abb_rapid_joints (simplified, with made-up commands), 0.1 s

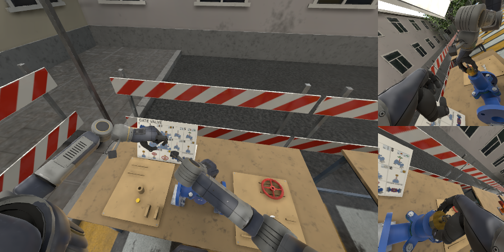R joints -7 29 -56 90 -14 -109 89, 430 0 1018, 0 0 -100, 82 -58 0, 42, tips 15 17 124, 24 74 126, 7 75 125, -10 43 56, -22 42 51. L joints 75 60 -88 87 120 -60 -74, 479 202 1122, 17 -42 -89, -33 83 -45, 13, tips 18 -27 107, 17 -67 107, 6 -43 74, -10 -40 66, -22 -39 59. Torso joints 775. Base. Camera 115 15 1640, 70 12 -70, 17 -99 0
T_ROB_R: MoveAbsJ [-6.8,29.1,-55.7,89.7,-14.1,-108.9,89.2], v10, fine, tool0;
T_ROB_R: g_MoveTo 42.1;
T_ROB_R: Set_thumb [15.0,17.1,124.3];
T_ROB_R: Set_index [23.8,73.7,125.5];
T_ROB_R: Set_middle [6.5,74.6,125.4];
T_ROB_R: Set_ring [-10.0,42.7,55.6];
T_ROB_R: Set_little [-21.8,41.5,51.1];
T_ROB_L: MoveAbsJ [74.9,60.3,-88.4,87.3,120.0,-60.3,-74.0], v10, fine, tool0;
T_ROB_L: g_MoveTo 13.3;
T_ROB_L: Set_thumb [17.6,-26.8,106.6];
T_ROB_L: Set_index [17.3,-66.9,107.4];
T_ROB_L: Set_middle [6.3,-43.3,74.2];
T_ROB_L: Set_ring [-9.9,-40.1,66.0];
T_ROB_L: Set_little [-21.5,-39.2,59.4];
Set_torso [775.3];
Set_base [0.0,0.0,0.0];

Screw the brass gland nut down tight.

T_ROB_R: MoveAbsJ [-6.5,28.9,-56.0,90.0,-14.1,-108.6,88.5], v20, fine, tool0;
T_ROB_R: g_MoveTo 28.6;
T_ROB_R: Set_thumb [15.6,19.6,123.8];
T_ROB_R: Set_index [23.8,72.7,125.0];
T_ROB_R: Set_middle [6.5,73.6,124.9];
T_ROB_R: Set_ring [-10.3,42.5,55.4];
T_ROB_R: Set_little [-21.4,41.6,51.3];
T_ROB_L: g_MoveTo 13.4;
T_ROB_L: Set_thumb [17.6,-26.6,106.7];
T_ROB_L: Set_index [17.1,-66.7,107.3];
T_ROB_L: Set_middle [6.2,-43.3,74.3];
T_ROB_L: Set_ring [-9.9,-40.2,65.5];
T_ROB_L: Set_little [-21.5,-38.7,59.0];
Set_base [0.2,0.1,0.0];
